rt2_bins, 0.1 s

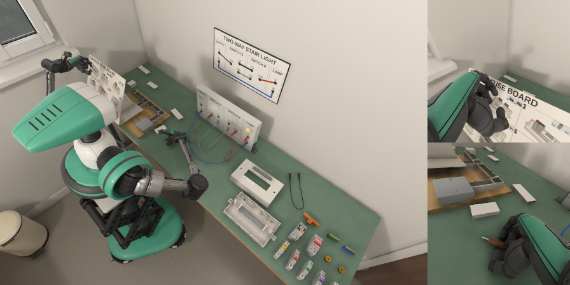R 399 62 -4, -30 33 -90, 75 66 0, 14, tips 18 27 106, 18 67 107, 6 44 74, -10 40 66, -21 39 59. L 292 525 345, 57 -25 -78, -56 -81 -16, 13, tips 17 -27 106, 17 -67 107, 7 -43 74, -10 -40 66, -22 -39 60. Base. Camera -54 -719 1146, 45 39 -80, 68 -73 2

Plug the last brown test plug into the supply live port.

0 128 128 128 128 128 128 237 128 129 128 128 127 128 128 128 128 128 128 128 128 128 128 128 128 128 128 128 128 220 128 128 128 128 128 128 128 128 128 128 128 128 128 128 128 128 128 128
